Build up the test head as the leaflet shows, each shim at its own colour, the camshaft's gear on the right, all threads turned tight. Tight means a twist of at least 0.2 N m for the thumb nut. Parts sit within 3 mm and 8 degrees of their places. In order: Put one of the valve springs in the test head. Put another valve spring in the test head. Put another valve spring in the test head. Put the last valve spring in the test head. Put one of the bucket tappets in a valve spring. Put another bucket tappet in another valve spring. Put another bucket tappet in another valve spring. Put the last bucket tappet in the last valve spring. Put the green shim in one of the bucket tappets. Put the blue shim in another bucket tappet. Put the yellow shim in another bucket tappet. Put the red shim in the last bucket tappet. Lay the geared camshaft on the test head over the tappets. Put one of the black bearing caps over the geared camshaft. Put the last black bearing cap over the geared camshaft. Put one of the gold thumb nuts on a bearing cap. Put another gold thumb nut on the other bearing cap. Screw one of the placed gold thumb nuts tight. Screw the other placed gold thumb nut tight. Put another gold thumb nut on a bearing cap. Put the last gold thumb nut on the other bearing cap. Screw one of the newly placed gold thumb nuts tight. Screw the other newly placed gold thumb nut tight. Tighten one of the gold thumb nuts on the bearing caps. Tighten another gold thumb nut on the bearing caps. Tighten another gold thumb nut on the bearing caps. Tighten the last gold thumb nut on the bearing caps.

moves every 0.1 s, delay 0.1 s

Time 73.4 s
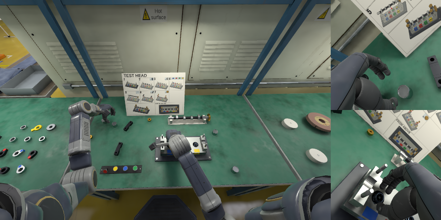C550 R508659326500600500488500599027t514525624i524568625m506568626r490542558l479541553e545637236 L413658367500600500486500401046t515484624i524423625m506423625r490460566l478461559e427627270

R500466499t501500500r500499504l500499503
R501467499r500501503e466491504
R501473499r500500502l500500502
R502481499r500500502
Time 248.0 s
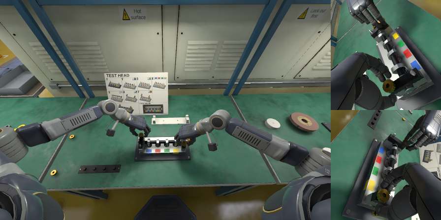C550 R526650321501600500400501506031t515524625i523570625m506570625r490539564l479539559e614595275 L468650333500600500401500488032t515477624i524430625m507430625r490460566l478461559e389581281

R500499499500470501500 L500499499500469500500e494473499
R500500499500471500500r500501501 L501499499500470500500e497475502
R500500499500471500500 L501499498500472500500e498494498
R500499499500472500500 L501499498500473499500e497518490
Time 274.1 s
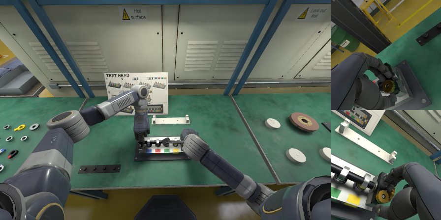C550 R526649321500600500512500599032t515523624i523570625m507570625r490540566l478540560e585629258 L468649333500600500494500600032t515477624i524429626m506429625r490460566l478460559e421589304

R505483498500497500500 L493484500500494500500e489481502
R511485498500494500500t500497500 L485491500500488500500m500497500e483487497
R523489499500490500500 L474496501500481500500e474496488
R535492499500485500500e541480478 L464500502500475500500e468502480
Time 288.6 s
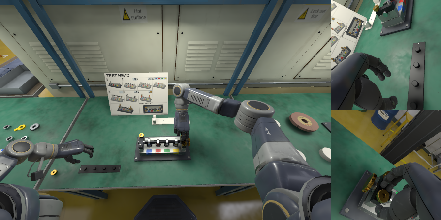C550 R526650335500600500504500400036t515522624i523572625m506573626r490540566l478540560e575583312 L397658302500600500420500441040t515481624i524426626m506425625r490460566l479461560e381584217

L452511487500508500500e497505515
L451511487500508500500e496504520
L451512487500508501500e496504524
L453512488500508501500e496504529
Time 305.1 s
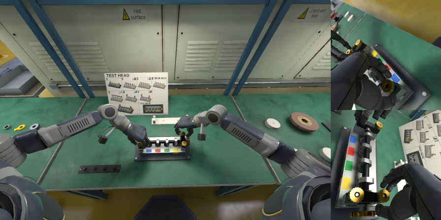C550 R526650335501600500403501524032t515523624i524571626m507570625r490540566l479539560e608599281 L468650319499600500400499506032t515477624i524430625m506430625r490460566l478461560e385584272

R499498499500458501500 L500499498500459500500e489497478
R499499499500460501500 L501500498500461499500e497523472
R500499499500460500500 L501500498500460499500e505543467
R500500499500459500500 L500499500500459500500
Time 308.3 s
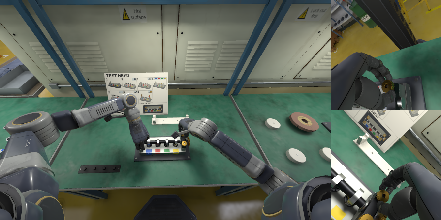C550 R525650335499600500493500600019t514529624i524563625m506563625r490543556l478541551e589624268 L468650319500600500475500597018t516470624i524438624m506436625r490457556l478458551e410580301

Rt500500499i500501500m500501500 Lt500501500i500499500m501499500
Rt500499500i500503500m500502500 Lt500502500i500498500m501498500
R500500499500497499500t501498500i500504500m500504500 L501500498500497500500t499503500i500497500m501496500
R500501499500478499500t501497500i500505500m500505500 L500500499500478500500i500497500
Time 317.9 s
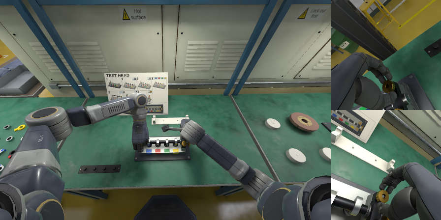C550 R525650335500600500511500599024t513527624i524566625m506566624r490542556l478542551e585626268 L468650319500600500494500600024t517473624i524435625m506434625r490459556l478458551e412582302

R501500499500448500500t501497500m500503500r500499506l501498505e545472498 L500499499500448500500i500498500m500499500r500500502l500501501e465512469
R500499498500446500500r500499505l500499504 L500499498500447500500i500498500m500499500r500501504
R501499499500448500500i499500500m500500501l500499503 L500499499500449500500r500499505l501502505e467510461
R501499500500451501500r500500502l500500502 L500499499500451499500t499501500m500499500r500501505l501501504
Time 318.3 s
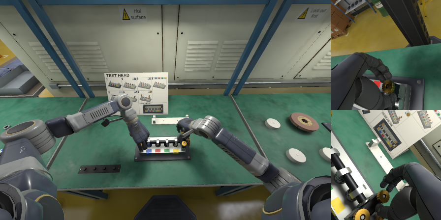C550 R525650334501600500437501578032t515523624i524570625m506570625r490541561l478540555e605611270 L468650319499600500424500565030t516476624i524431625m506431625r490460559l478460552e395588285

R501499500500452501500r500500502 L499500499501452500500r500501504e474507459
R500499500500450501500r500500502l501500502e498480529 L500500499501451500500r500501503l500500502
R500498500500450501500r500500502 L500499499500451500500m500499500r500500502
R499498499500453501500r500500502l500500502 L500499498500454499500r500500502l500500502e489509465
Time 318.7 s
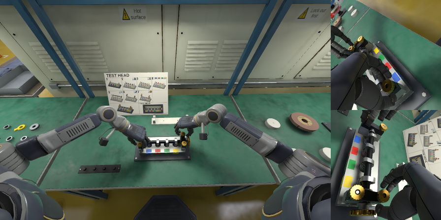C550 R526650335501600500401501516032t515523624i523570625m506570625r490540564l479540557e606601282 L468650319499600500400499498031t515477624i524430625m506430625r490460564l478461557e385590268

R499499499500455501500m500501500r500500502 L500500498500456499500e498521467
R500499499500456501500 L501500499500456500500l500500502
R500499499500456500500 L501500499500456500500e513535474
R500500500500454500500l501499501 L501499500500454500500
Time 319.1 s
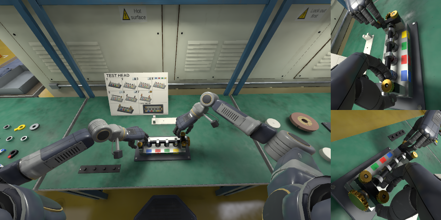C550 R525650335500600500409500458032t515523624i523570625m506571626r490540566l478540559e599597293 L468651318500600500418499443032t515477624i524430625m506430625r490460566l478461559e385597257

R500500499500451500500e463481534 L500499500500451501500
R500500499501449500500 L499499501501448501500l501500500
R500500499501447500500e459481527 L499500500501445501500
R500499499500452500500t500505500i500495500m500495500 L499500499500451501500t500495500i500504500m500504500
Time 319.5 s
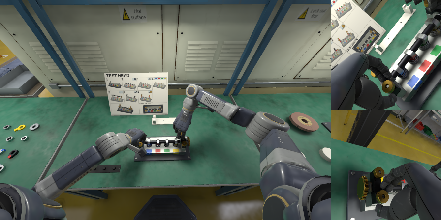C550 R525650335500600500469500405032t515523624i523570625m506571626r490540566l479539560e580588309 L469650319501600500486501401032t515477624i524430625m506430625r490460566l479461559e406623248

R501499500500472500500 L500501498500471501500
R501500499500491500500t500505500i500495500m500494500 Lt500495500i500504500m500504500
Rt500501500i500499500m500499500 Lt500499500i500503500m500504500
R500500499500507500500t501513496i499494498m500494497r500500499l500501499 L499501499499508501500t500493498i499502499m500502499
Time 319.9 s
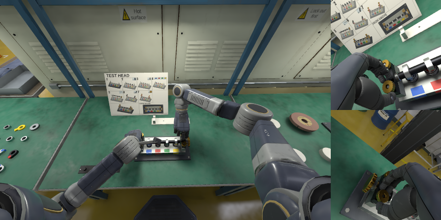C550 R525650335500600500504500400023t515528624i523566625m506566626r490540566l479539560e574586311 L469650319501600501522501402024t515473625i524434625m506433625r490460566l479461559e415629248

R500500499500528500500t503527490i498487496m500488494r500500497l500500497e518507492 L499501499499528501500t502481494i498507498m499507497r500499498l500500498
R500500499500547500500t504532486i498484494m499485493 L500500499500546500500t503470488i498513496m499511495r500500497
R500499498500553500500t505530488i498485495r500500497l501500497e539517475 L499500498500553500500t503467485i498514495m499513494r500500497l500500497
R500499498500553500500i498485495r500500497 L499500499500553500500t501468486r500500497
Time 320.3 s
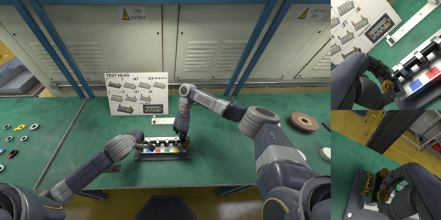C550 R525650335500600500458500409017t514531623i524564625m506563624r491540563l479539557e586591305 L469650318500600500475500403017t517469623i523437624m506436624r490460563l479461558e396615249

R500499498500550500500t505527489i498486495m500488495l501501498e536517468 L499500499500549500500t500471487r500500497l501499498
R500499498500546501500t505524491i498488496m500491497r499500497l500500498 L499499500500546499500t500473489i498512496r500500497l501499498e474448528
R500499498500545501500t505520493i498490497m501493497l500500498 L499499500500545499500t499475490i498511496m501511496r500500497l500499498
R500499499500545500500t504517495i499492498m501494498r500501497l500500498 L499499501500544499500t499477491i499510496m501510496l500500498e497474530
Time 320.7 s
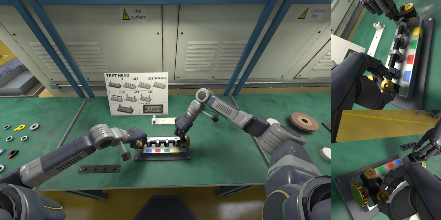C550 R526650335501600500413500452017t513531624i524563625m505563624r490540560l479540555e597596294 L468651318499600500422499438016t517468623i523437624m505436624r490460560l479460555e385597257

R500499499501545500500t504515496i499493498m500495498l500501498e521511467 L500499501500544500500t498480492i499509497m501509497r500499497l500500498
R500499498501546500500t503513496r500501498 L501499500500546499500t497482494i499508498m500508497l500499498
R500500498500547500500t503511497i499494498m500496499r499501498l500501499 L501499500500548499500t497483494
R500500498500547500500i499493498l500501499 L501499500500548499500i499507498r499499499l500499499
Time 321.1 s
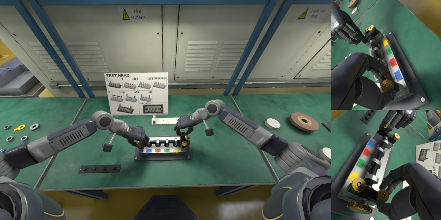C550 R526650335501600500403501526019t514530624i524564625m506563625r490541557l479540552e608603277 L468651318499600500400499507018t516469623i524437624m506435624r490459557l479459552e388590274

R499500498500546500500t504514496i499492498m500495498r500501499 L501499500500548500500m500507497e526493543
R499500498501548500500i498492498m500494498r500502499l500501499 L502499500500549500500m500508497r500498499
R499499499501552500500 L502499499500552500500t499481494i498507498m500509497e535488544
R499499499501555500500 L502499499500555500500t499480493i498508498
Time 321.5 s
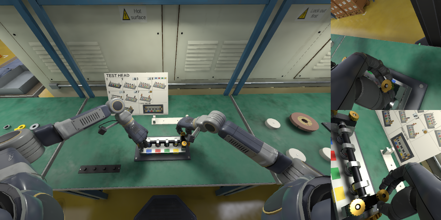C550 R526650335500600500444501583019t514530624i524564625m506563625r490543556l478542551e602614269 L468651319500600501430499571018t515469623i524437624m506435624r490458556l478458551e399586291

R499499500500556500500 L502499499499556500500e541486538
R500499499500545500500t502508498i500496499m500498499 L502499499499545500500t499488496i500504498m500505498
R500499499501523499500t500501500i501500500m500501500 L502499498499524500500t500499500i500500499m500501500
Rt500499500i500502500m500502500 Lt500501500i500499500m500499500
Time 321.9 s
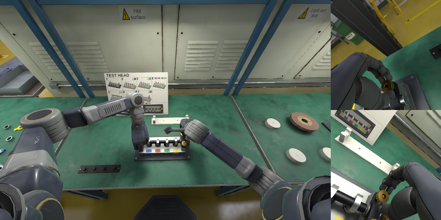C550 R525650334499600500510500599020t514529624i524563625m506563625r490543556l478542551e587624270 L468650319500600500492500600018t515470624i524437624m506435624r490457556l478458551e412582302

Rt501499500i499504500m500503500 L501499498500501500500t499502500i500497500m500497500
Rt501498500i499505500m500504500 Lt499503500i500496501m500495500
Rt501497500i500504500m500504500 Li500497500m500497500
Lm500499500
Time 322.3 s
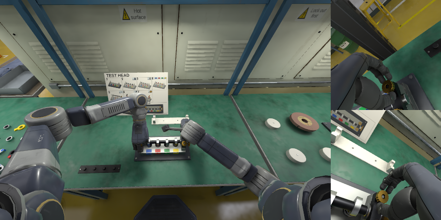C550 R525650335500600500512500599027t514526624i523568625m506567625r490543556l478542551e587624270 L468650319500600500494500600026t515474624i524434625m506432624r490457556l478458551e412582302

R500500499499499500500m500502500r500498502l500499502 L501500499500499500500t500501500r500501501l500500501
R500500499499483500500i500501500r500499504l500499503 L500500499500483500500t500502500i500498501m500500501r500502504l501502503e490502493
R500500499500462500500r500498507l501498506e534482491 L500499499500462500500m500499501l500501503
R500499498501450500500l501499504 L500499498500450500500i500498500r500501507l500502505
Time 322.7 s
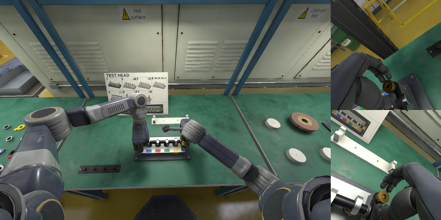C550 R525650335500600499494501600031t514524624i523569625m506570625r490542559l478541553e593621269 L468651319500600500477500597029t515475624i524432625m506431625r490459558l479459553e407583298

R500500497500447500500m500501500r500500504l500500503 L500499498500447500500i500499500l500501504e464514463
R501500498499448501500r500500502l500500502 L499499499501449500500t500501500i500499500m500499500l500500503
R501499500500451501500r500500502 L499500500501452499500r500500502l501500502e470509460
R501498501500454501500e512470522 L500500499500454499500r500500502
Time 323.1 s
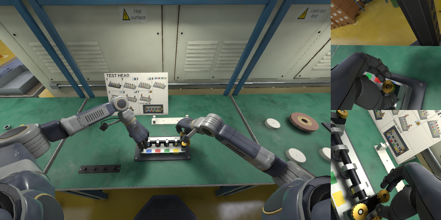C550 R526651334501600499426502568031t514524624i523570625m506570625r490541564l478540558e608605274 L468651319499600501416499554031t515476624i524430625m506430625r490459564l478460558e392589281

R500498500500454501500r500500502l501500501 L500499499500454500500
R499498500500453501500r500499501 L500499499500453500500l500500501
R499499499500453501500r500499501 L500500498500454500500
R499499499500454501500l500499501 L500500498500455500500e493514467
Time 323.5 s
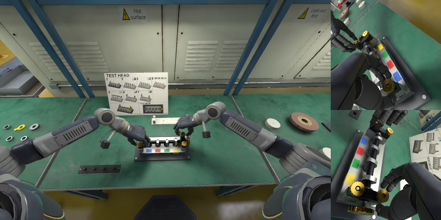C550 R526650335501600500400501505032t514524624i523570625m506571625r490540566l479540559e605598285 L468651319499600500401499487032t515477624i524430625m506430625r491459566l479461559e384590266

R500499499500455501500 L501499498500456499500
R500499499500456501500e473486535 L501499499500456499500e509532472
R500500499500456500500 L500500500500456500500
R500500499501453500500 L500500500501453501500
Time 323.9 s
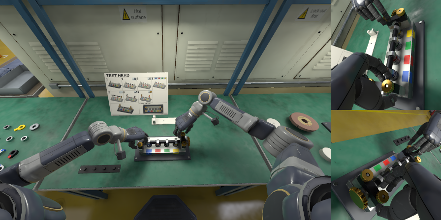C550 R525650335500600500419500442032t514524624i523570625m506571625r490540566l478539560e594593299 L469651318500600499429500429032t515477624i524430625m506430625r491459566l479461560e388604253

R500500499500450500500e460482532 L500499500501449501500
R501500499500447500500 L499499500500446501500
R501499499500447500500t501503500i500498500m500498500 L499500501500446501500t500498500i500502500m501502500
R500499499500463500500t501505500i500496500m500496500 L500500499500462501500t500496500i500504500m501505500
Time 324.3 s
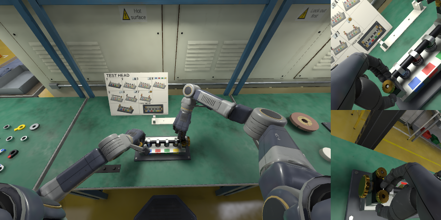C550 R526650335500600500481500402031t514524624i523570625m506570625r490540566l478539560e577586311 L469650319501600500498500400032t515477624i524430625m506430625r491459566l479461560e410626249

R500499499500485500500e488493506 L500501497499484501500t500496500i500504500m500505500
Rt500504500i500496500m500496500 Lt500496500i500505500m500505500
R500500499501502500500t500501500i501500500m500500501 L499501498500502501500t500496500
R500500499501520500500t501514496i500495498m500495498r500500498l500500499 L500501499500520501500t501490498i499504499m500505498r500500499l500500499
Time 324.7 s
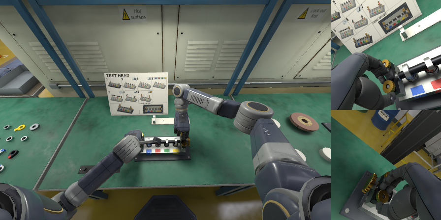C550 R525650335500600499504499400023t515528625i523565625m506566625r490540566l478539560e575584312 L468650319501600500522500402022t515473624i524435625m506435625r491459566l479461560e415628249

R500500499500541500500t503528490i498488496m499489495r500500497l501500497e528512486 L500501499500541501500t502476491i498511496m499511495r500500497l500500497
R501500499500551500500t505534485i497484495m499485493r500500497 L499501498500551500500t503468486i498515494m499515493
R501499498500553500500t506532486i498486495m500488495r500500497l501501497e541517472 L499500498499553500500t501473489i498512496m499512495r499500497l501499497
R500499498500551500500t506531487i498484495m500488495r500500497 L500500499500551500500t500474490i498512496m500513495r499500497
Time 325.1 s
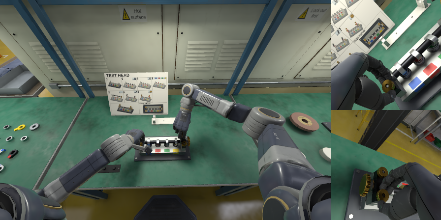C550 R526650335500600500457501410017t513531624i523564625m505563624r490540563l479539557e585588307 L469650318499600500473500404017t517469623i524437625m506437624r491459564l479461557e398617249

R500499498500548501500t506528488i498485495m500489496r500500497l501501498e534516467 L500500499500548499500t499477491r500500497l501499498
R500499497500546501500t506525490i498487496m500490496r500500497l500500498 L499500499500545499500t499479493i499510497m500511496r500500497l500500498e481451530
R500499498500544501500t505521492i498490497m500492497l500500498 L499500500500543500500t499482494i499509497m500510496l500500498
R499499498500543501500t505517495i498491498m500494498r500501497l500500498e522510469 L500500500500543500500t498485495i499507498m500509497r500499497l500500498
